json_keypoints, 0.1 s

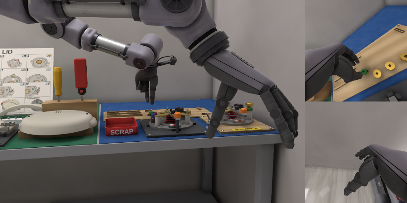R 623 -8 113, 0 0 -100, 100 0 0, 96, tips 15 -12 123, 26 105 124, 5 106 125, -16 106 122, -40 102 103. L 267 590 59, 1 0 -100, 45 -89 0, 28, tips 15 -26 124, 22 -68 126, 5 -68 125, -11 -40 66, -27 -38 60. Base. Camera 627 -523 253, -30 94 -17, 95 30 -1
{"right": {"points": [622.5, -8.5, 233.0, 564.5, -8.5, 113.0, 680.5, -8.5, 113.0], "thumb": [15.0, -12.0, 123.1], "index": [25.9, 105.4, 124.4], "middle": [5.0, 106.3, 125.3], "ring": [-16.1, 106.2, 121.7], "little": [-39.7, 102.0, 103.2]}, "left": {"points": [266.1, 589.5, 179.1, 277.5, 568.3, 59.2, 256.1, 610.8, 59.1], "thumb": [14.8, -25.7, 124.4], "index": [22.4, -68.3, 125.5], "middle": [5.0, -68.4, 125.0], "ring": [-11.3, -39.9, 65.8], "little": [-27.1, -37.9, 59.5]}, "base": [0.0, 0.0, 0.000]}

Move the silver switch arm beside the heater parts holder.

{"right": {"points": [622.4, -8.3, 233.0, 564.4, -8.4, 113.0, 680.4, -8.3, 113.0]}, "left": {"points": [267.9, 587.0, 201.1, 278.0, 567.4, 81.2, 259.2, 606.6, 81.1], "thumb": [14.8, -28.7, 124.4], "index": [22.4, -66.3, 125.5], "middle": [5.0, -68.1, 125.7], "ring": [-11.4, -39.9, 65.9], "little": [-27.4, -37.8, 59.6]}}
